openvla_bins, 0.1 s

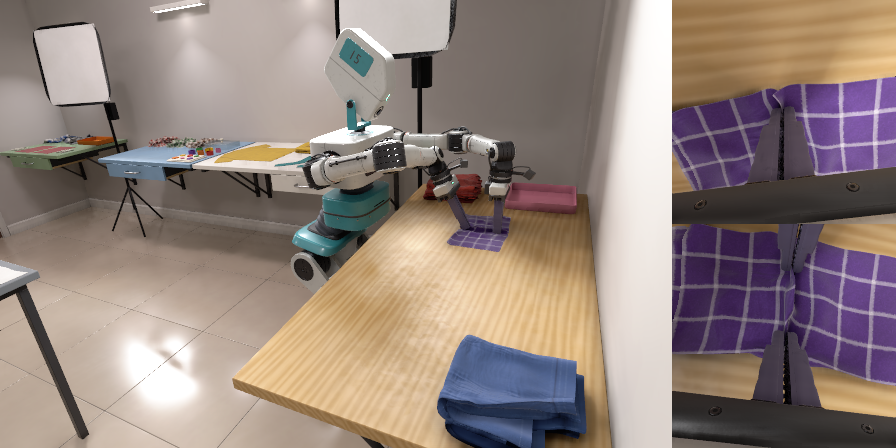R 440 3 1407, 47 87 13, -47 37 -80, 3. L 532 17 1362, 8 92 37, -47 37 -80, 2. Base. Camera 1369, -8 -92 -38

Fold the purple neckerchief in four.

128 128 128 128 128 128 8 128 127 128 128 128 128 0 128 128 128
